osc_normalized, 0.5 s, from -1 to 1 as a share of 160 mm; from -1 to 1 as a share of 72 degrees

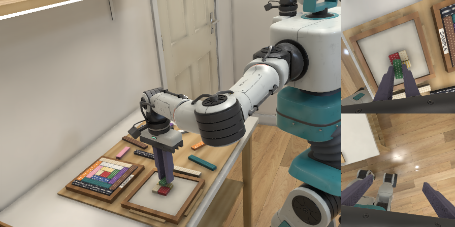R 315 -197 251, 0 0 -100, 0 -100 0, 128. L 237 494 64, 1 0 -100, 97 23 1, 21. Camera -473 916 669, 75 -50 -43, -59 -80 -11

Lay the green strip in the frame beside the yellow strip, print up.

[0.000, 0.000, 0.000, 0.000, 0.000, 0.000, -1.00, -0.158, 0.001, -0.047, 0.001, -0.001, 0.134, 0.76]
